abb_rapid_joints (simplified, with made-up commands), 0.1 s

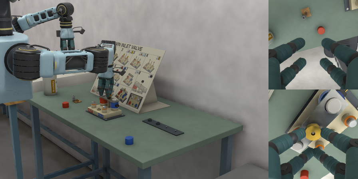R joints 85 -5 -87 56 -91 89 13, 503 78 868, -7 6 -100, -68 -74 1, 18, tips 19 -17 130, 19 17 130, -19 5 130, -19 -5 131. L joints 114 69 -90 115 -73 106 -51, 402 284 1033, 0 0 -100, -17 -99 0, 24, tips 19 20 131, 19 -20 131, -19 -19 131, -19 19 131. Torso joints 624. Base. Camera -226 -1439 1354, 49 83 -27, 86 -51 -1
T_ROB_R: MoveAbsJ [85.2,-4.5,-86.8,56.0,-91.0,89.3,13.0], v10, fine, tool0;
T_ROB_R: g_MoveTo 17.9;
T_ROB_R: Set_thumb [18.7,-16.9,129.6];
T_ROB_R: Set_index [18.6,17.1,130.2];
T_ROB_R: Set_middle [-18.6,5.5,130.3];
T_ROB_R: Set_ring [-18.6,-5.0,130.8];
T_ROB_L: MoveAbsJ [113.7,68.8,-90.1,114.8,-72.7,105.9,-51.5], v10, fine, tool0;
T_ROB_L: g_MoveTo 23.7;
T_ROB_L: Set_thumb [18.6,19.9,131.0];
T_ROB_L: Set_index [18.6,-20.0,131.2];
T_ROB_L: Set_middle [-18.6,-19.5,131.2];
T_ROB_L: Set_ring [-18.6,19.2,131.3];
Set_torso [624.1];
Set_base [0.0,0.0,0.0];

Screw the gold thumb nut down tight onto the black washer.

T_ROB_R: MoveAbsJ [85.2,-4.4,-86.9,56.5,-92.6,86.6,48.8], v40, fine, tool0;
T_ROB_R: g_MoveTo 3.4;
T_ROB_R: Set_thumb [18.7,-5.1,124.9];
T_ROB_R: Set_index [18.6,-1.2,122.1];
T_ROB_R: Set_middle [-18.6,-14.3,119.4];
T_ROB_R: Set_ring [-18.6,15.0,119.5];
T_ROB_L: MoveAbsJ [113.6,69.0,-90.1,114.9,-72.8,105.8,-51.5], v10, fine, tool0;
T_ROB_L: g_MoveTo 23.9;
T_ROB_L: Set_thumb [18.6,20.0,131.8];
T_ROB_L: Set_middle [-18.6,-19.1,131.4];
T_ROB_L: Set_ring [-18.6,19.5,131.3];
Set_base [0.1,0.0,0.0];
